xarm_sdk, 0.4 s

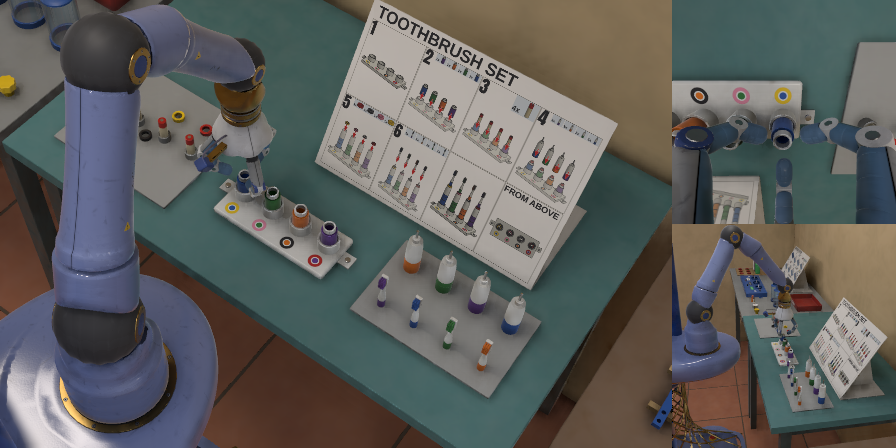R 448 89 913, 0 0 -100, 50 86 0, 38, tips 0 -28 133, 24 13 133, -23 14 132. Base. Camera -285 -560 2186, 48 31 -82, 58 -81 4
arm.set_servo_cartesian([448.1, 88.6, 913.0, 180.0, -0.3, 149.8])
arm.set_gripper_position(229)
arm.move_thumb(0.0, -27.5, 132.5)
arm.move_index(23.6, 13.3, 132.9)
arm.move_middle(-23.1, 13.6, 132.3)
base.move(0.0, 0.0, 0.0)

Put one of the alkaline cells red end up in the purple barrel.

arm.set_servo_cartesian([453.6, 148.5, 933.7, 180.1, -0.4, 149.8])
arm.set_gripper_position(177)
arm.move_thumb(0.0, -24.1, 131.6)
arm.move_index(19.4, 11.5, 131.9)
arm.move_middle(-20.5, 11.6, 132.4)
base.move(0.0, 0.1, 0.0)
